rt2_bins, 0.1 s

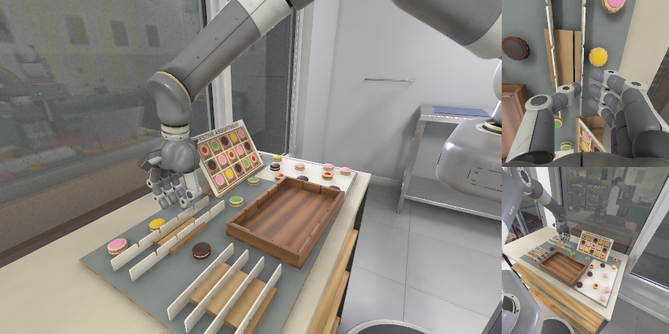R 639 420 84, 14 4 -99, 97 22 14, 12, tips 0 -19 176, 30 16 178, 0 16 178, -30 16 178. Base. Camera 123 677 414, 64 -65 -41, -72 -69 -1

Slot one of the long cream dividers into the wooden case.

0 128 127 127 128 128 128 235 128 128 128 128 128 128 128 128 128 128 128 128 128 128 128
